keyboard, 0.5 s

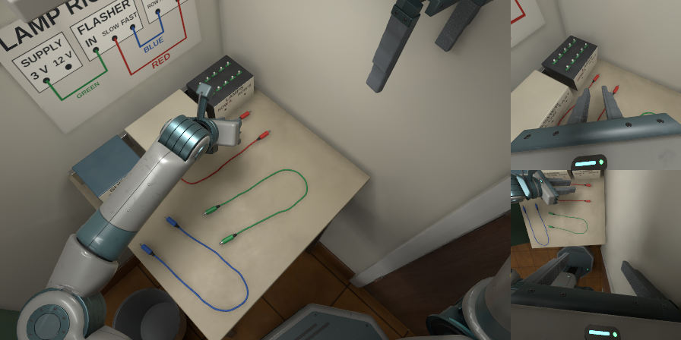R 227 374 362, 0 100 0, 83 0 56, 128. L -58 715 483, 24 73 64, 97 -15 -19, 30. Base. Camera 813, 1 90 44, 100 -1 0

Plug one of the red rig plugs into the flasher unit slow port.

R> d1 w1 L> d17 f24 w53 k14 e12 j12
